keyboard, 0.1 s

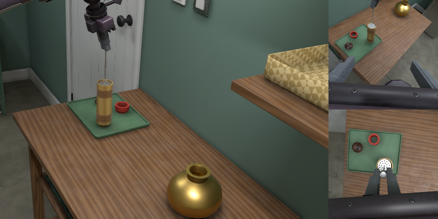R -162 502 1354, 21 96 20, 69 0 -72, 12. L -504 369 1422, 66 68 -31, -31 -13 -94, 110. Base. Camera 837, 5 48 88, 100 -10 0

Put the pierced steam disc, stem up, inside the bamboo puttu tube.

R> f16 x12
